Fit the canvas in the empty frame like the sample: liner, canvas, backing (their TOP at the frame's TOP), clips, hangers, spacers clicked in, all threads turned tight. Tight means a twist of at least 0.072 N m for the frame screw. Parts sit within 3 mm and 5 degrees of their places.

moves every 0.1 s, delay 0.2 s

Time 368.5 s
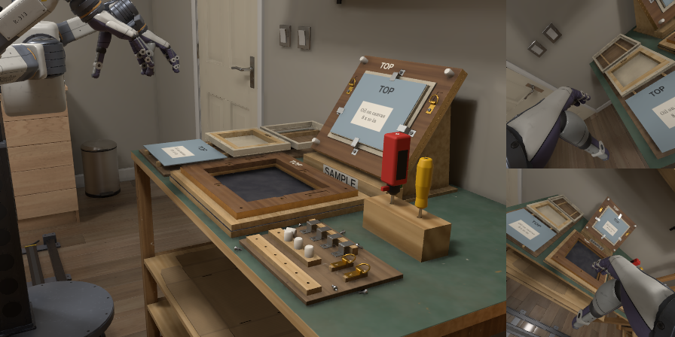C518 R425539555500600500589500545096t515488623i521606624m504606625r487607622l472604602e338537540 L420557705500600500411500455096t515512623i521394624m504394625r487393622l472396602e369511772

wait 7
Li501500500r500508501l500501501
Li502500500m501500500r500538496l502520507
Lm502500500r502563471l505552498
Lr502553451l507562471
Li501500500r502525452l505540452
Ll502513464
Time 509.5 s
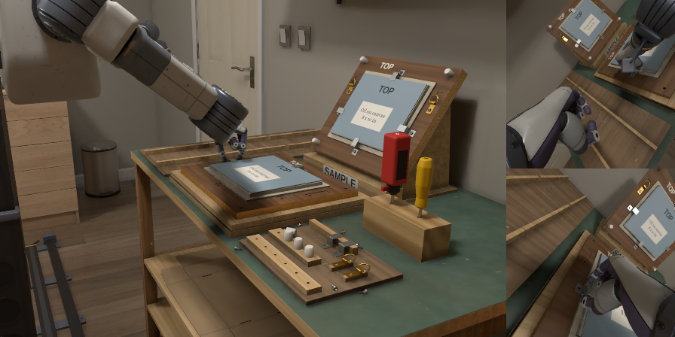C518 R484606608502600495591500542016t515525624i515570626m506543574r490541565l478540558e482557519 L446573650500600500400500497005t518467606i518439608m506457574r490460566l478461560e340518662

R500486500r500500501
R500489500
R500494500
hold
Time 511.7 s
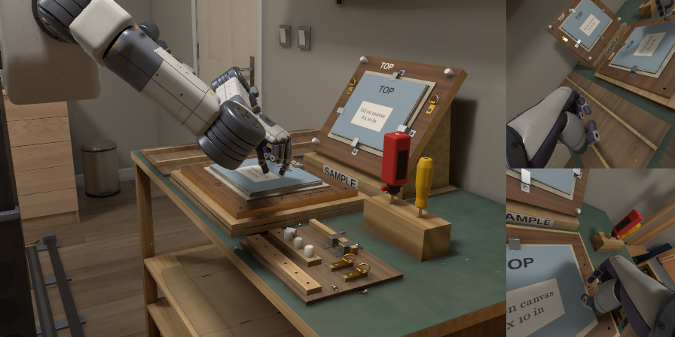C518 R513597549499600498592500460013t515527624i515567625m506543574r490540566l478539560e490558480 L446573650500600500400500497005t518467606i518439608m506457574r490460566l478461560e340518662

R528500443500523499500e502485464
R527500444500522499500e497488466
R527500443500522500500e495490468
R526501445500522500500e494491472
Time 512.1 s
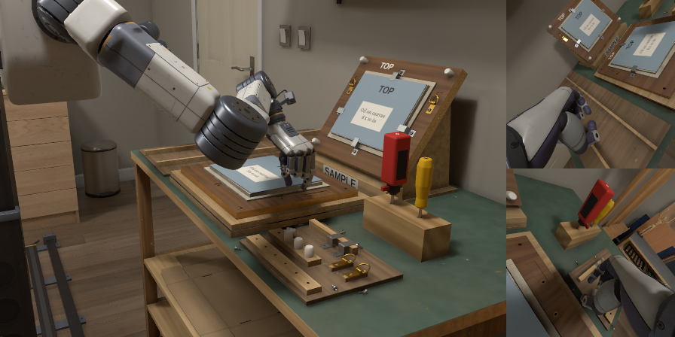C518 R525597525500600500574500432013t515527624i515567625m507543574r490540566l478539560e491553463 L446573650500600500400500497005t518467606i518439608m506457574r490460566l478461560e340518662

R523508452500519499500e494494478
R519513462500515499500e494496484
R512518474500509500500
R508518484500506500500
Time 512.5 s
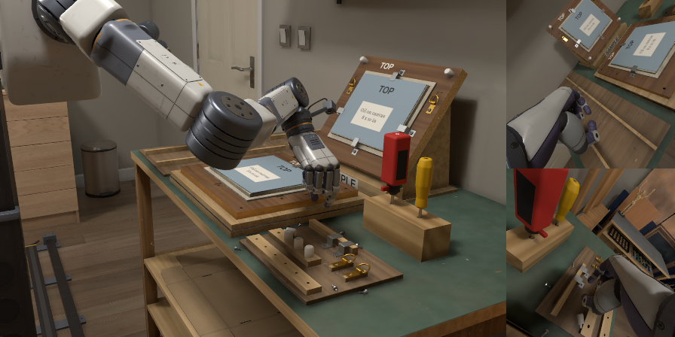C518 R536599504500600500551500414013t515527624i515567625m507543574r490540566l478539560e488549451 L446573650500600500400500497005t518467606i518439608m506457574r490460566l478461560e340519662

R504516491
R503511495500502499500
R502506497
R500502499500500500500
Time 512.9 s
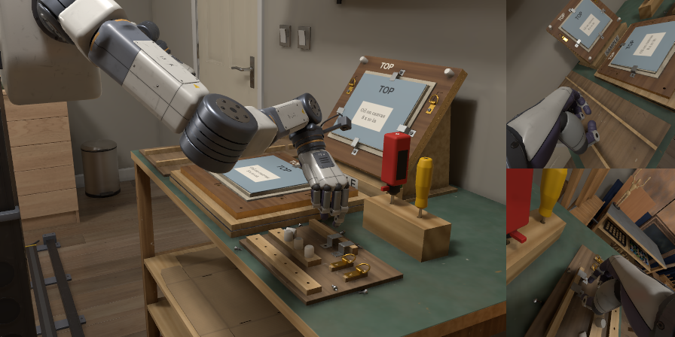C518 R539606497500600501544501410013t515527624i515567625m507543574r490540566l478539560e486550449 L446573650500600500400500497005t518467606i518439608m506457574r490460566l478461560e340519662

R500500500
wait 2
R500505501
R500510501
R500515500
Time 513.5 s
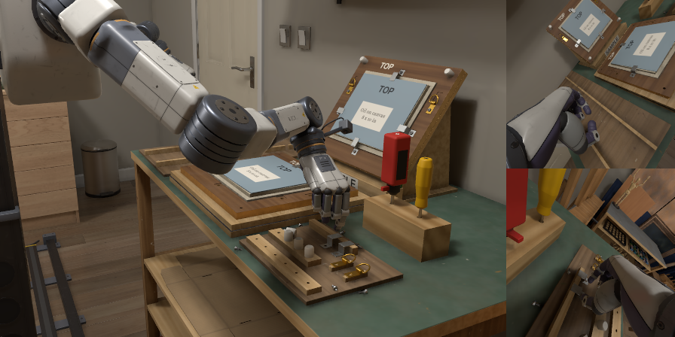C518 R539607497500600500543500410013t515527624i515567625m507543574r490540566l478539560e486550449 L446573650500600500400500497005t518467606i518439608m506457574r490460566l478461560e340519662

R500515500499500500500
R500514500
R500510500
R500505500
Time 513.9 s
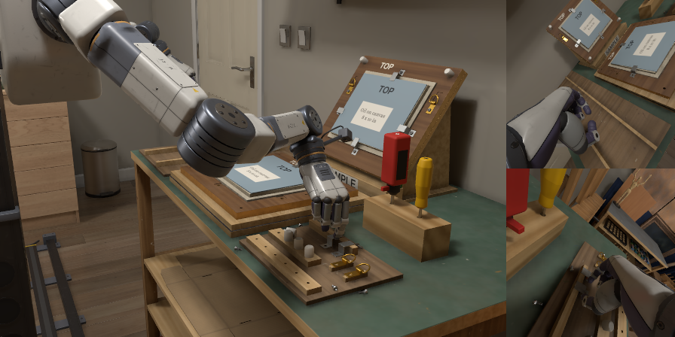C518 R539612497500600500543500410013t515527624i515567625m507543574r490540566l478539560e485552450 L446573650500600500400500497005t518467606i518439608m506457574r490460566l478461560e340519662

hold
hold
R500500500t500504500i500497500
hold
Ri500497500
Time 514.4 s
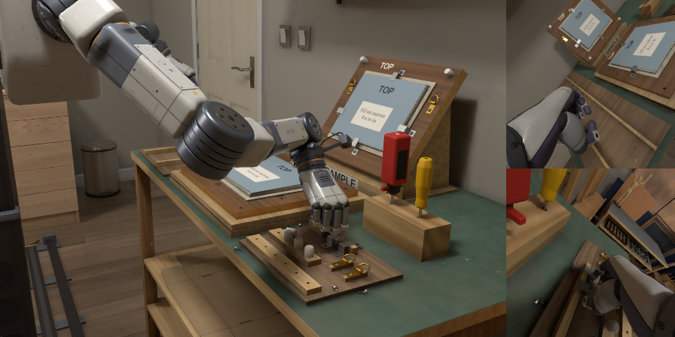C518 R539615497500600500543500410013t515527624i515567625m507543574r490540566l478539560e485553451 L446573650500600500400500497005t518467606i518439608m506457574r490460566l478461560e340519662

Rt500503500i500496500
hold
Rt500503500i500496500
Rt500501500i500499500
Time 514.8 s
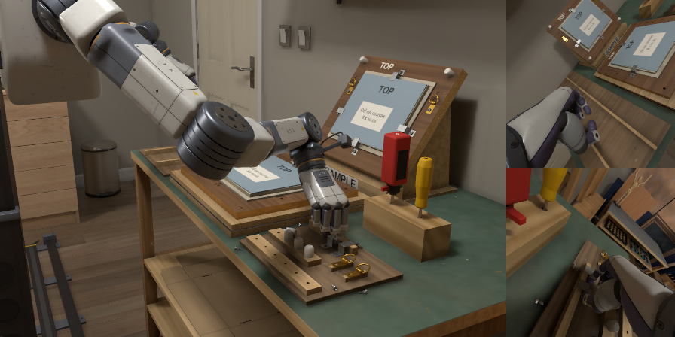C518 R539615497500600500543500410007t515531624i515564625m507543574r490540566l478539560e485553451 L446573650500600500400500497005t518467606i518439608m506457574r490460566l478461560e340519662

Rt500503499i500497499m500500498r500500498l501500498
Rm500500497r500500497
Rt500504499i501495499m500500497l501500497
Rm500500497r499500497
Rm500500497r499501498l500501498
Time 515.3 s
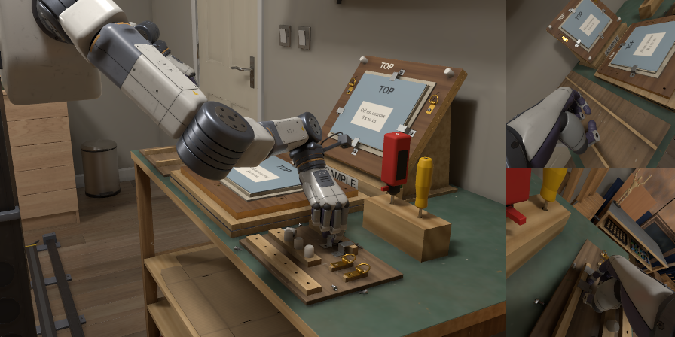C518 R539615497500600500543500410005t515532624i515562625m507543572r491540564l479539558e485553451 L446573650500600500400500497005t518467606i518439608m506457574r490460566l478461560e340519662

hold
Ri500497499r500501499
hold
hold
R499489501
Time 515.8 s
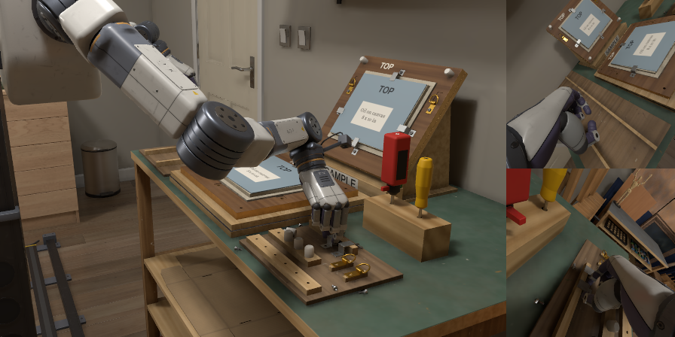C518 R539615497500600500543500410005t515532624i516561625m507543569r490541561l479540556e485553451 L446573650500600500400500497005t518467606i518439608m506457574r490460566l478461560e340519662

R499477503
R498464505500499500500
R496460507500497501500e508486496
R494465513501490501500e507486495
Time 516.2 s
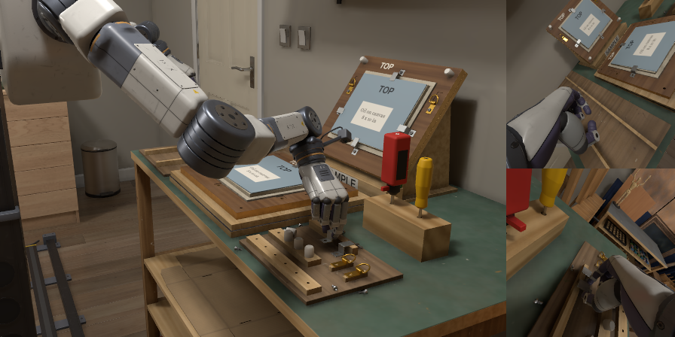C518 R539611497500600500543500410005t515532624i515562625m507543569r490541561l479540555e486552450 L446573650500600500400500497005t518467606i518439608m506457574r490460566l478461560e340519662

R491476520502481502500e504489494
R487489527503471503500e501492493
R486496531504465504500e500493492
R485499534504462504500e500494492
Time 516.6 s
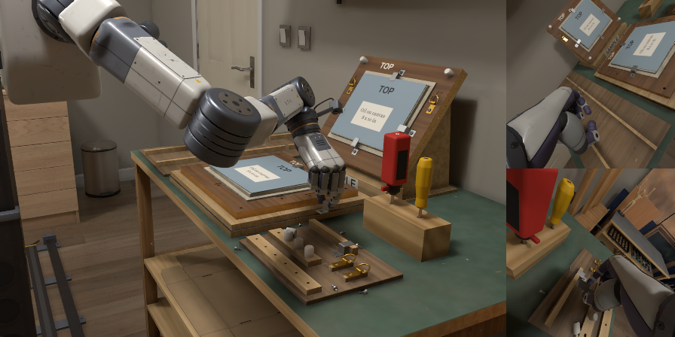C518 R536597503499600501556502417005t515532624i515562625m507543569r490541561l479540555e488547448 L446573650500600500400500497005t518467606i518439608m506457574r490460566l478461560e340518662

R485500535504462504500e500494494
R484501535503462504500e501495497
R483501537503461505500e503495500
R483500538502461505500
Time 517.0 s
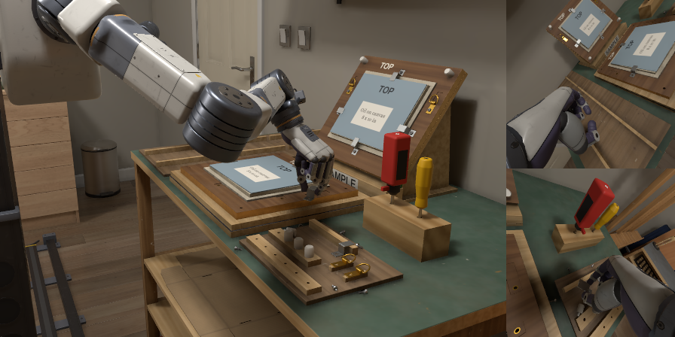C518 R530596517492600504590509457005t515532624i515562625m507543569r490541561l479540555e488544445 L446573650500600500400500497005t518467606i518439608m506457574r490460566l478461560e340519662

R484500538502462505500
R485504536502466505500
R486509532501472504500
R488514526501480503500
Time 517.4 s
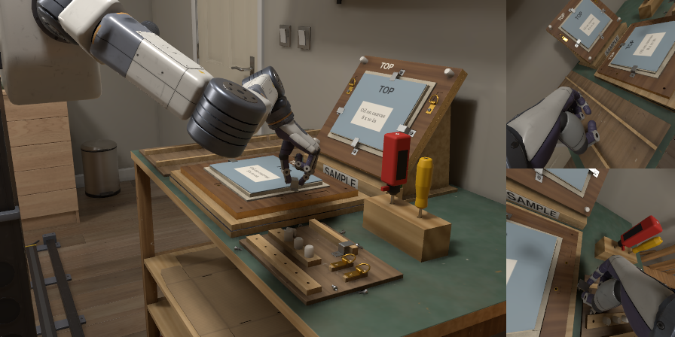C518 R522596532484599499598516512005t515532624i515562625m507543569r490541561l479540555e490543447 L446573650500600500400500497005t518467606i518439608m506457574r490460566l478461560e340519662

R491517519501488502500
R494516512500495501500
R496511507500498500500
R498506504500499500500
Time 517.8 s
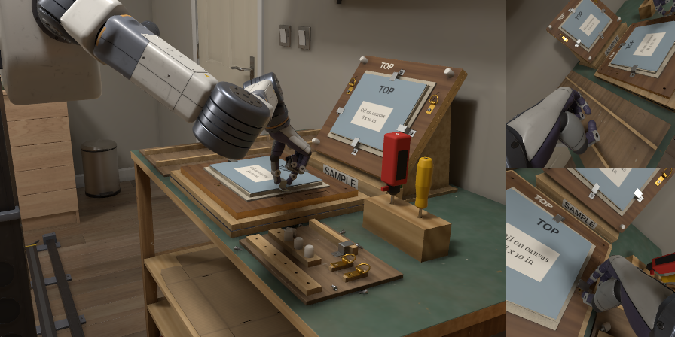C518 R517601543480598494589520541005t515532624i515562625m507543569r490541561l479540555e491546453 L446573650500600500400500497005t518467606i518439608m506457574r490460566l478461560e340519662

hold
hold
hold
hold
